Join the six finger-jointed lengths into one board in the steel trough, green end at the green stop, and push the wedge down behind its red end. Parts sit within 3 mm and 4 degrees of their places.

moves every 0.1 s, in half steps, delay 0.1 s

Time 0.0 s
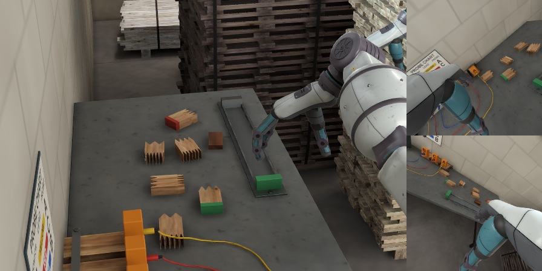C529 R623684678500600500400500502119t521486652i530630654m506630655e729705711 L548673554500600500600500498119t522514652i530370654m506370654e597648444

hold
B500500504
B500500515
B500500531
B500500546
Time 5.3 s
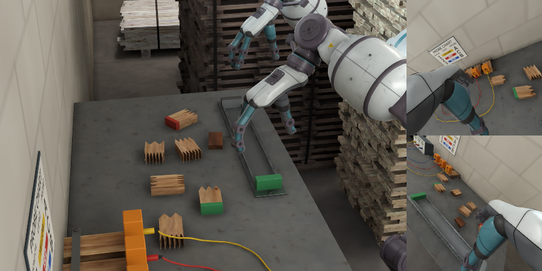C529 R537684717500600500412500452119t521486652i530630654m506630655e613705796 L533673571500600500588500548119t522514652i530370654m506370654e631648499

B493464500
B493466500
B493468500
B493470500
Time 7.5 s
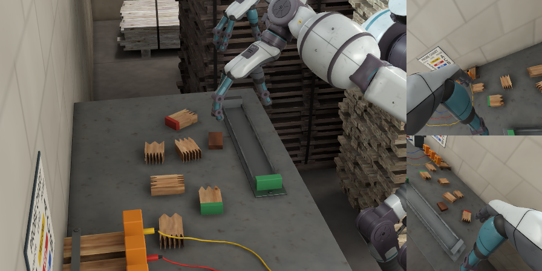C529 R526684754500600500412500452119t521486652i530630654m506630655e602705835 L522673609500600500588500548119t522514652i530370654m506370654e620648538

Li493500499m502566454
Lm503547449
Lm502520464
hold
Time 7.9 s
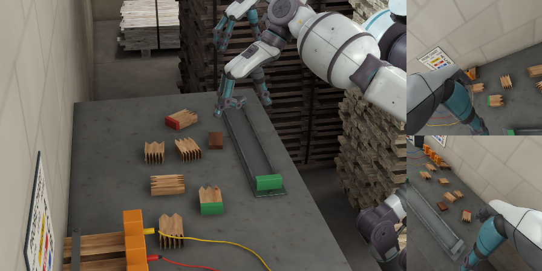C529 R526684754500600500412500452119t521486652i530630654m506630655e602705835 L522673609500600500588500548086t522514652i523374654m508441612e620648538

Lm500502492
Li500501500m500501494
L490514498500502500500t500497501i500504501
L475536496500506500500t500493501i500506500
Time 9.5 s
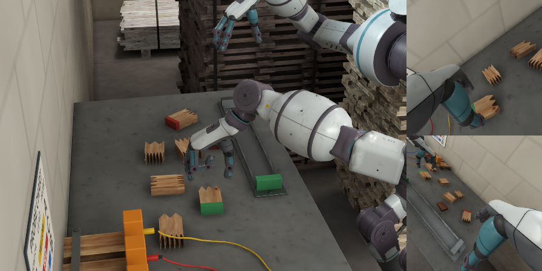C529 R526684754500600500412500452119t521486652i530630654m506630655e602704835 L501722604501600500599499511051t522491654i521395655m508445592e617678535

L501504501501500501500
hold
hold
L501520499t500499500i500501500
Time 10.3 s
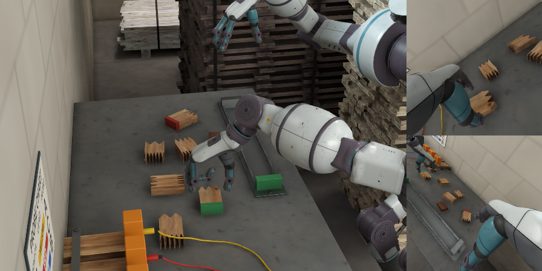C529 R526684754500600500412500452119t521486652i530630654m506630655e602705835 L501731604500600500599500510045t522487654i521397655m508446593e618682535

L500524500t500491500i501510500
L500510500t500503500i500501500
Lt500494499i500507499m500500499
L500504500t501484497i502516497m500500496
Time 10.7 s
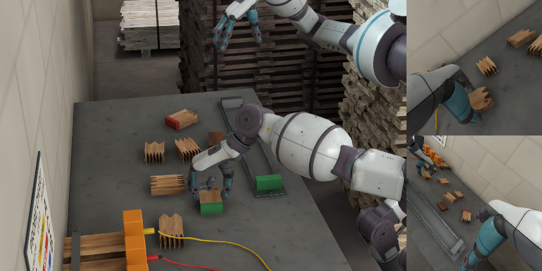C529 R526684754500600500412500452119t521486652i530630654m506630655e601705835 L501737604500600500599500510035t521480654i522405655m508446593e618685534

Lt502476495i503523495
Lt502478496i503522496m500500496
Lt502476495i503524495m500500496
Lm500500496
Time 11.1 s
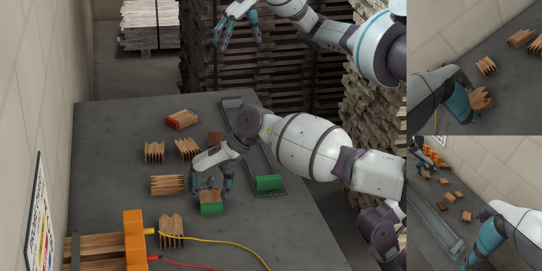C529 R526684754500600500412500452119t521486652i530630654m506630655e602705835 L501737604500600500599500510032t521479653i522407654m508446589e618686534

Lm501500496
hold
Lt502476496m500500496
hold
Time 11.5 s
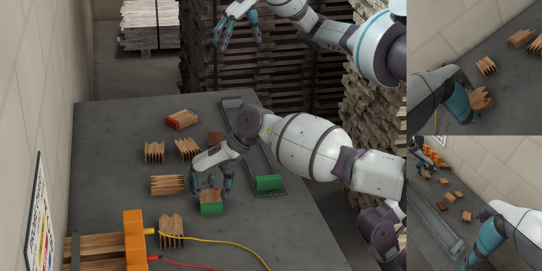C529 R526684754500600500412500452119t521486652i530630654m506630655e602705835 L501737604500600500600500510032t522479653i522407654m509446583e618686534

L500488500m500500497
L500464500m500499498
L504434504
L511412512500498500500e494452502
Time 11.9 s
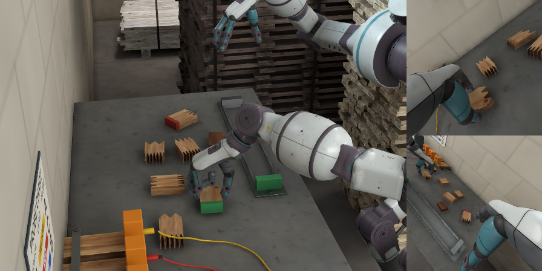C529 R526684754500600500412500452119t521486652i530630654m506630655e602705835 L501734604500600500599500510033t522479653i522407654m509445580e618684534

L524408524e497446503
L542418541499496499500e499452501
L559438557e499464501
L568460568501496499500e499474501
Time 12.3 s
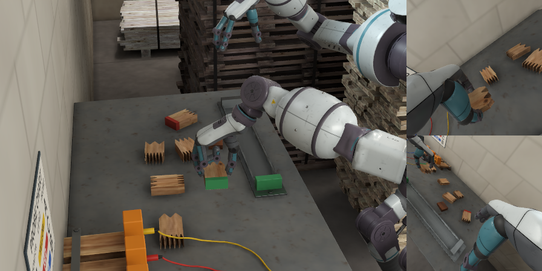C529 R526684754500600500412500452119t521486652i530630654m506630655e602704835 L506717609500600500599500512033t522479653i522407654m509445579e618675534

L574476574501496499500e496480504
L578490575500496497500e490482509
L579502577499496499500e484486515
L576512577499496499500e482494513
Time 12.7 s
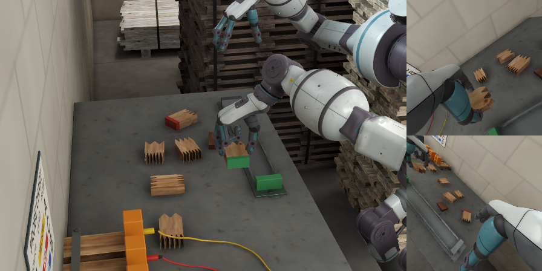C529 R526684754500600500412500452119t521486652i530630654m506630655e601705835 L521711623500600501599500515033t522479653i522407654m509445579e617671535

L571526571e478504517
L560540559500498497500e478516517
L543548542500498497500e482522513
L524550524e490526506
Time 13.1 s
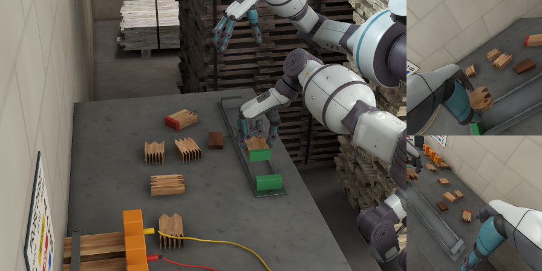C529 R526684754500600500412500452119t521486652i530630654m506630655e602705835 L535716637499600500599501517033t522479653i522407654m509445579e613671538

L511542509e497520500
hold
L501504501
hold
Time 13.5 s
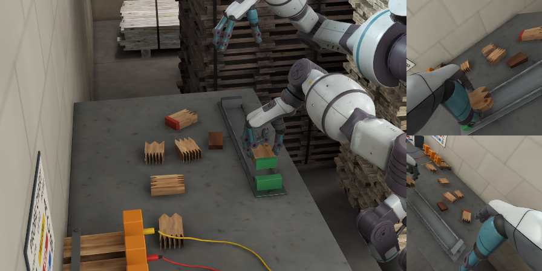C529 R526684754500600500412500452119t521486652i530630654m506630655e602705835 L538724640500600500598500517033t522479653i522407654m509445579e612675539

hold
L500516500
L500532500
L501544499
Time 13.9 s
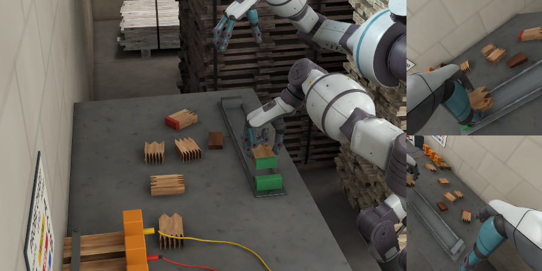C529 R526684754500600500412500452119t521486652i530630654m506630655e602705835 L538724640500600500598500517033t522479653i522407654m509445579e612676539

L500542500
L500536500501500501500
L500526500
L500518497e504504496
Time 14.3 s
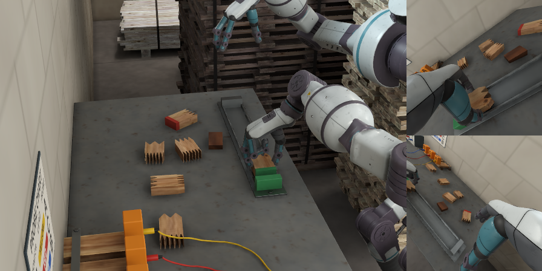C529 R526684754500600500412500452119t521486652i530630654m506630655e602705835 L538733640500600500598500517033t522479653i522407654m509445579e612681539

L503512495e506500495
L502506487
L502502485
L502500485
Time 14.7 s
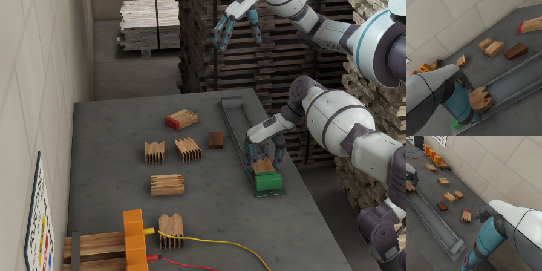C529 R526684754500600500412500452119t521486652i530630654m506630655e602705835 L538735639500600501598500517033t522479653i522407654m509445579e614682538

L502500490
hold
hold
hold
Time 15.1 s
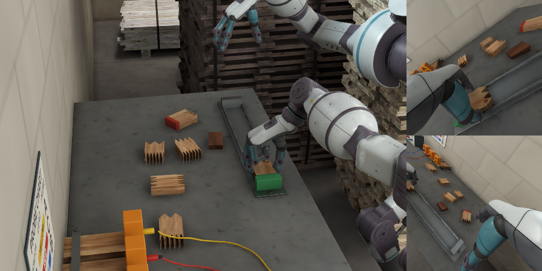C529 R526684754500600500412500452119t521486652i530630654m506630655e602705835 L539735637500600501599500517033t522479653i522407654m509445579e615683536

hold
Rm500499500
Ri497500500m500482500
Ri494500500m500450485
Ri493500499m502434457
Ri495500499m503448443
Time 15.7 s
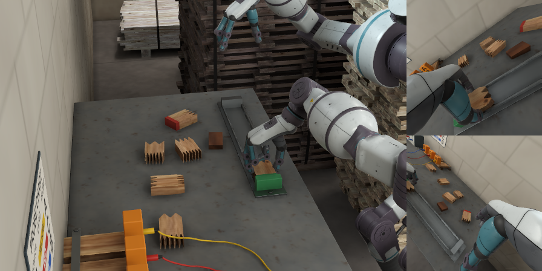C529 R526684754500600500412500452103t521486652i526629653m505592646e602705835 L539735637500600501599500517033t522479653i522407654m509445579e615683536

Rm503476457
hold
Rm500499494
hold
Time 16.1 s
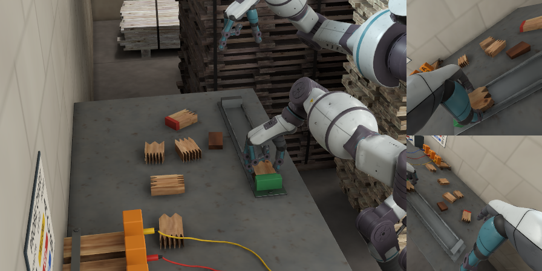C529 R526684754500600500412500452085t521486652i522629653m509554594e602705835 L539735637500600501599500517033t522479653i522407654m509445579e615683536

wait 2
R490506474500496500500t500501500i499495501 Lt501478496i503522496
R478510448500492500500t500504501i499489502 L501502499t500490499i501510499
R466516420500486500500t500507502i500486502 Lt500501500i500500501
R459520405500482500500t500509501i500487501 Li500499500
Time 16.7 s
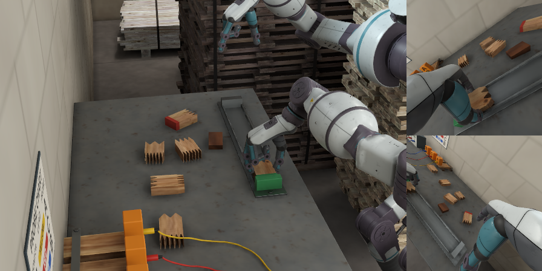C529 R525685751500600500413500451082t522487652i521626653m508554593e599702834 L539735637500600500599500517033t522479653i522407654m509445579e615683536

R458522396500478500500t500511500i500489500 Lt500501500
R457522394499476501500t500511500i500495500 L499498499i500500499
R455522393499474501500t500510500i500497500 L500476500t500501500i500499500
R455524393499472501500t500502500i500496500 L500448500t500505500i500495500m500500502
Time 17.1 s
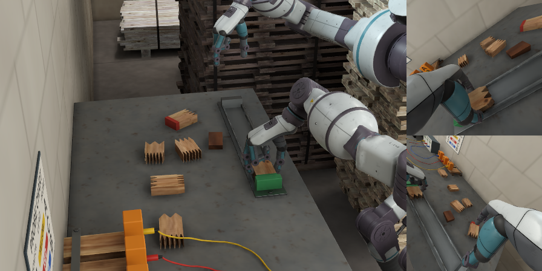C529 R516689730500600501422501438060t522501653i521609655m508554593e588689832 L539736637500600500598500517036t522481653i521405654m509445579e615683536

R455522393499470501500t500508501i501488500m500500497 L500422500t500509500i500490500m500501507e499450501
R455522393496470501500t500501500i500501500m500500499 L500408497t500510500i500489500m500500507e500438503
R455522393496470501500i500502500m500500501 L503398492i500493500m500500508e506434500
R454524394496470501500t500500499i500506500 L508396485t500503500m500500507
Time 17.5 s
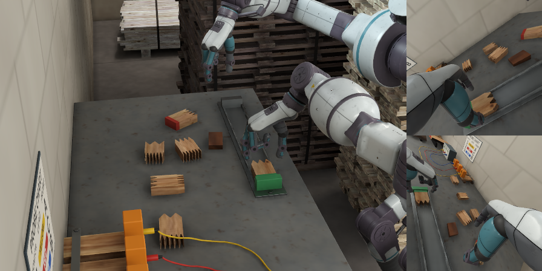C529 R507694708500600501436501423049t522508654i522602655m508554591e574673824 L539722637500600500598500517049t522489653i521395654m509445585e615674536

R454522394499468501500i500502500m500500501e426434432 L514402471499500499500
R455522393499468501500e425444425 L522408456m500500503
R454522391499468501500 L532424440
R454522391497468503500 L540440427
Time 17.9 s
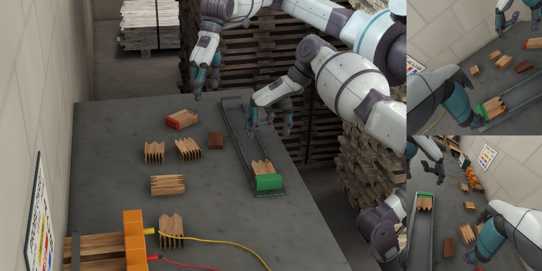C529 R499698689501600501451501413052t522508653i522607655m508554593e559658811 L541704633500600500598500517053t522492653i521393654m509445592e620663534

R454520391497468503500 L541464423e581494452
R455522393497470500500 L538478426e579496459
R454522394497470500500e433482394 L533492438
R452522392499470501500e437492393 L526494451
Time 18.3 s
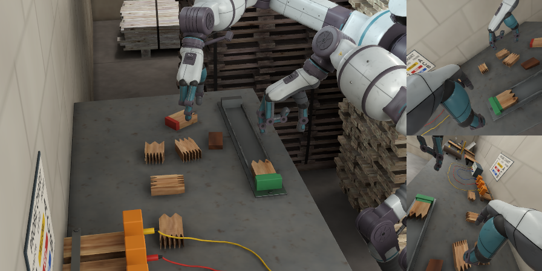C529 R490702668500600501472501404052t522508653i522607655m508554593e544650791 L549694619500600500598500517053t522492653i521393654m509445592e636661525

R454530394499472501500 L516504473
R454526394499474501500
R456534397499476501500 L500502500
R458542401499478501500
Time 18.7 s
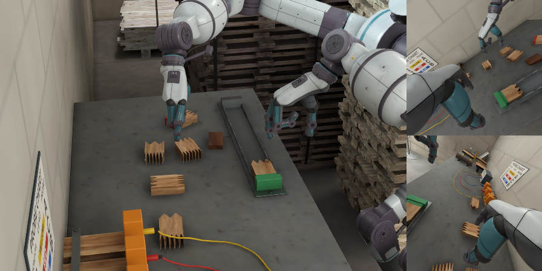C529 R480707643501600500494500400052t522508653i522607655m508554593e531649769 L553693610500600500598500517053t522492653i521393654m509445592e643662521

R464552414499480501500
R473560430500484503500
R481564458500488503500
R491556478
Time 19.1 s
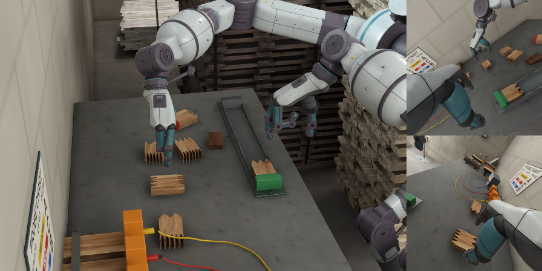C529 R472717626501600500509500400052t522508653i522607655m508554593e524655748 L553693610500600500598500517053t522492653i521393654m509445592e643662521

R496536496499498501500
hold
hold
R500498500500500500500
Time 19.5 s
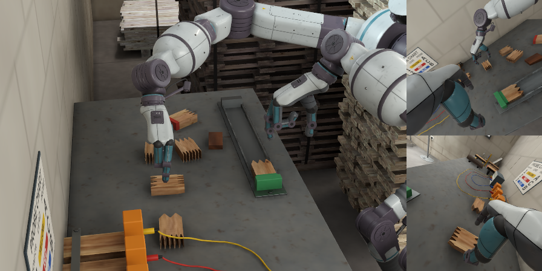C529 R471725623500600500512500401052t522508653i522607655m508554593e522659744 L553693610500600500598500517053t522492653i521393654m509445592e643662521

hold
hold
R504518502t500505500i500497500
R507536502t500508500i500494500
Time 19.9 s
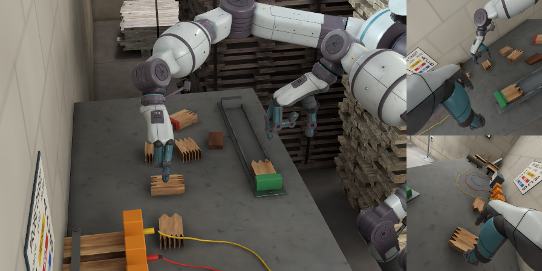C529 R471725623500600500512500401052t522508653i522607655m508554593e522659744 L553693610500600500598500517053t522492653i521393654m509445592e643662521

R507550502t500511500i500491500
R504548502t500511500i500489500
R503538500t499510500i500489500
R500522500t499500500i500498500
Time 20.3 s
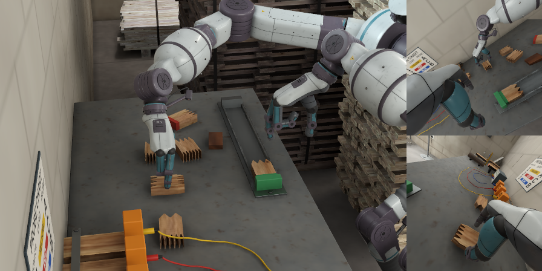C529 R472732623500600500512500401039t522517653i522600655m508554593e522662744 L553693610500600500598500517053t522492653i521393654m509445592e643662521

R501510499t500504499i500495499m500500498
Rt501506499i501494499m500500496
Rt501509499i501492499
R500502500t501510499i501491499m500500496
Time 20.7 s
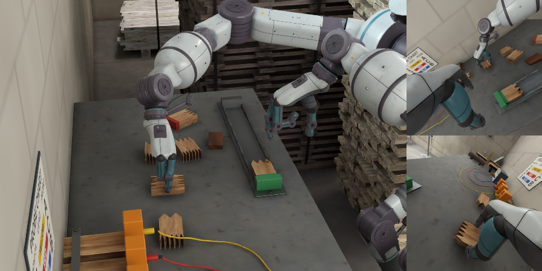C529 R472736623500600500512500401034t521520653i521594654m508554591e522664744 L553693610500600500598500517053t522492653i521393654m509445592e643662521

Rt501511499i501490499m500500496
Rt501512499i501489499
Rt502513499i502488499m500500498
hold
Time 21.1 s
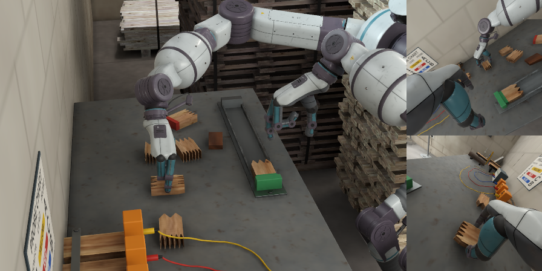C529 R472736623500600500512500401033t521521653i521594654m508554586e522664744 L553693610500600500598500517053t522492653i521393654m509445592e643662521

Rt502514498i502487498m500500498
Rt502515498i502485498
hold
R500488500t502517497i502484497m500500498
R501462501t502518497i502483497
R510430505500492500500
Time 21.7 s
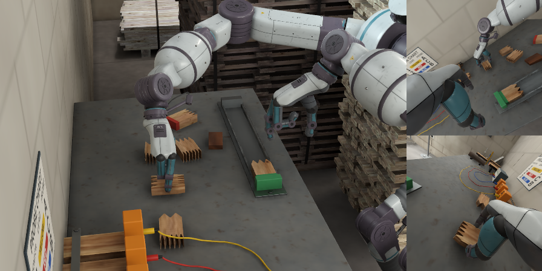C529 R472735623500600500512500401032t522521653i522594655m509555583e522663744 L553693610500600500598500517053t522492653i521393654m509445592e643663521

R522408513500474500500t501520497i502481497m500501499
R544408525500458500500i502480496m500501498
R563424538500446500500t502522496i503479496
R578446546501440499500e506500522
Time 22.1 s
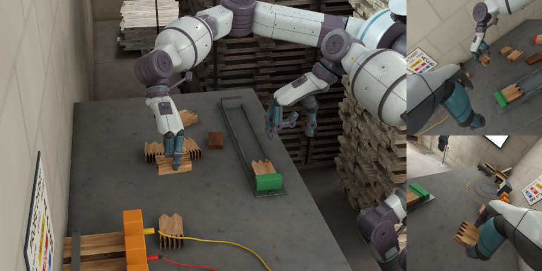C529 R478718627499600500531500405033t522521653i521594654m509556581e523658746 L553693610500600500598500517053t522492653i521393654m509445592e643662521

R582466550503438497500t502524496i503477496m500500499
R584482549502436496500
R582492547502436496500
R579498547503436497500
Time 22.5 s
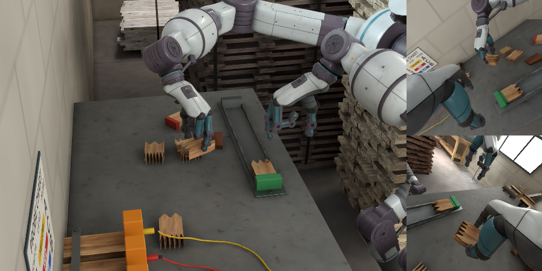C529 R493712635499600499564500423032t522522653i521594655m509556580e524658752 L553693610500600500598500517053t522492653i521393654m509445592e643663521

R579500547503438497500
R582500547503438497500
R584502549503438497500
R585506550503438497500e501508507
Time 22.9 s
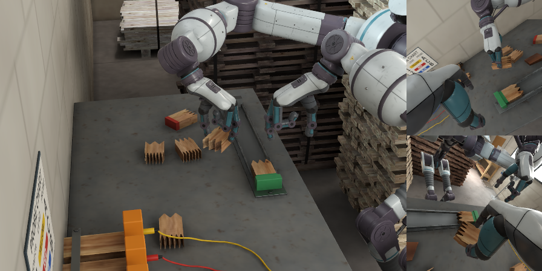C529 R511712646499600499592501462032t522522653i521594655m509556580e525659755 L553693610500600500598500517053t522492653i521393654m509445592e643663521

R590512553503438497500e501512510
R589522552503442497500e502514514
R582532547501448499500
R563544538501460499500
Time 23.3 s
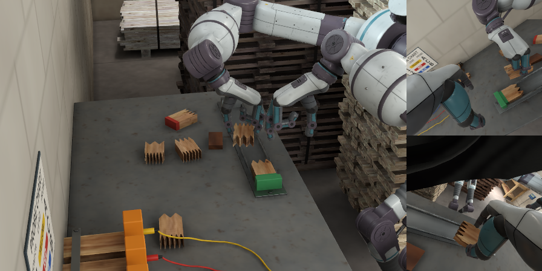C529 R526714655499600499600501497032t522522653i521594655m509556580e526660758 L553693610500600500598500517053t522492653i521393654m509445592e643663521

R538552522503476497500
R516544509503488497500
R505524503
hold
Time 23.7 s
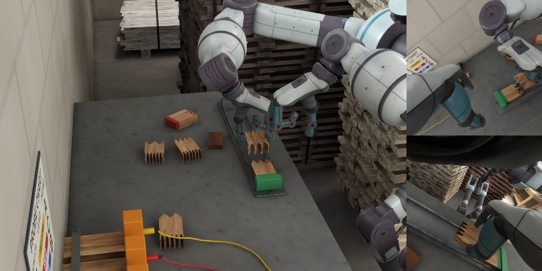C529 R535723660499600500598500518032t522522653i521594655m509556580e526663760 L553693610500600500598500517053t522492653i521393654m509445592e643663521

hold
hold
R501514499499498499500
R503530497499496499500
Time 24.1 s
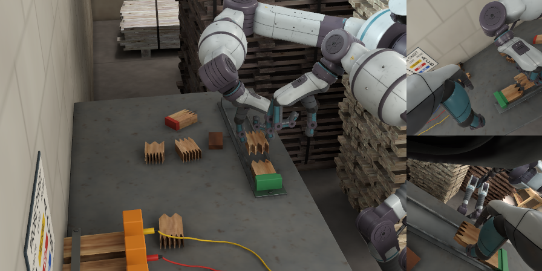C529 R536723661500600500598500518032t522522653i521594655m509556580e526663760 L553693610500600500598500517053t522492653i521393654m509445592e643663521

R503540497
R501540499e497522500
R501534499
R500528500t501523495m500500499
